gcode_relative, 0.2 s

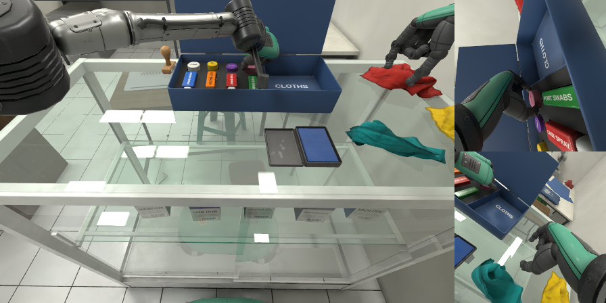R 515 -353 134, -2 14 -99, 99 13 0, 33, tips 15 14 125, 15 80 125, 7 43 74, -10 40 66, -21 39 59. L 687 -75 61, 63 28 -73, -42 91 -2, 21, tips 14 -22 124, 15 -72 126, 6 -45 63, -10 -42 56, -22 -41 51. Base. Head 0 44. Camera 115 0 337, 66 0 -75, 0 -100 0

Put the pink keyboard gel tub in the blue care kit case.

T2 G91 G1 X0.0 Y0.0 Z0.0 A0.0 B0.0 C0.0 S7.5
T2 M100 (thumb) -1.0 11.1 2.0
T2 M100 (index) -1.5 -10.5 2.1
